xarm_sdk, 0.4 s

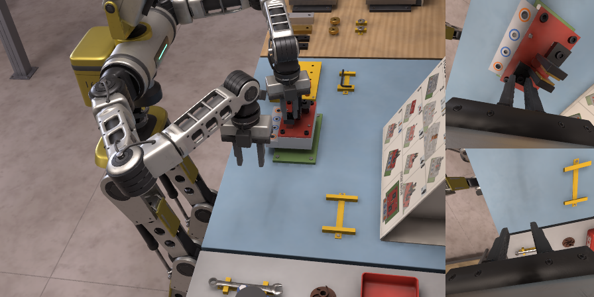R 395 -280 1079, 0 0 -100, 100 1 0, 40. L 445 -3 1002, 0 1 -100, 95 31 0, 18. Base. Camera 670 -1291 2017, -24 72 -65, 97 22 -12
right.set_servo_cartesian([394.6, -280.5, 1078.7, 180.0, -0.1, 90.3])
right.set_gripper_position(311)
left.set_servo_cartesian([445.2, -2.8, 1002.4, 179.7, -0.3, 108.1])
left.set_gripper_position(136)
base.move(0.0, 0.0, 0.0)

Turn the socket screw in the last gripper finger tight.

right.set_servo_cartesian([394.7, -280.2, 1078.7, 180.0, -0.1, 90.3])
left.set_servo_cartesian([443.5, -2.8, 1002.4, 180.0, -0.7, 79.6])
left.set_gripper_position(0)
